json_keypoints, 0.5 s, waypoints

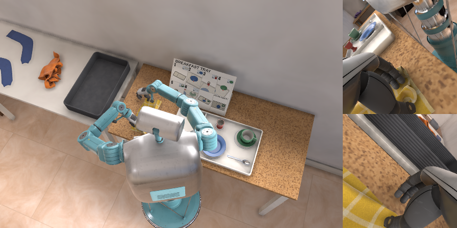R 585 78 24, 0 0 -100, 50 86 0, 40, tips 15 19 124, 21 75 126, 4 74 126. L 375 143 22, 0 0 -100, 50 86 0, 40, tips 15 -19 124, 21 -75 126, 4 -74 125. Base. Camera -497 -30 1847, 46 -3 -89, -15 -99 -4
{"right": {"points": [584.7, 77.8, 144.5, 569.7, 52.0, 24.4, 600.0, 103.9, 24.5], "thumb": [14.8, 19.1, 124.4], "index": [21.3, 74.7, 125.6], "middle": [4.1, 73.5, 125.5]}, "left": {"points": [375.5, 143.0, 142.2, 390.4, 169.0, 22.2, 360.2, 116.9, 22.3], "thumb": [14.8, -19.2, 124.4], "index": [20.9, -75.1, 125.9], "middle": [4.0, -73.7, 125.3]}, "base": [0.0, 0.0, 0.000]}

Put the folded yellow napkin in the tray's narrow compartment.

{"right": {"points": [587.2, 83.9, 153.1, 572.1, 57.9, 33.1, 602.4, 110.0, 33.2], "thumb": [14.8, 18.3, 124.3], "index": [21.3, 74.9, 125.6], "middle": [4.0, 74.2, 125.5]}, "left": {"points": [378.9, 148.8, 150.5, 393.9, 175.0, 30.4, 363.5, 122.5, 30.5], "thumb": [14.9, -18.8, 124.4], "index": [20.9, -74.5, 125.9], "middle": [4.0, -73.5, 125.5]}, "base": [-0.1, -0.1, 0.000]}
